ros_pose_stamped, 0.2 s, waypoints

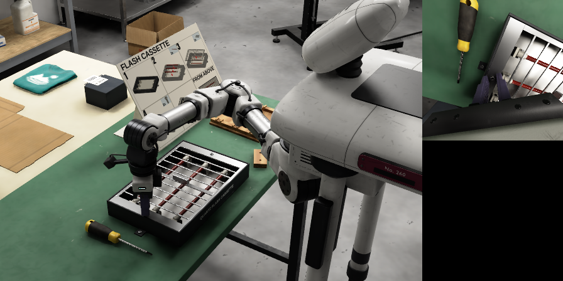R 587 191 66, 1 0 -100, 62 -79 0, 18. Base. Camera -221 1034 1020, 49 -68 -54, -81 -58 0
pose: {position: {x: 0.5871, y: 0.1914, z: 0.0655}, orientation: {x: -0.945, y: -0.327, z: -0.004, w: 0.001}}
gripper: {position: 0.0179}
base: {forward: 0.0000, left: 0.0000, turn_left: 0.000}

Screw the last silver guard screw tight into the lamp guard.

pose: {position: {x: 0.5867, y: 0.1914, z: 0.0647}, orientation: {x: -0.847, y: -0.531, z: -0.004, w: -0.002}}
base: {forward: -0.0003, left: 0.0000, turn_left: 0.000}
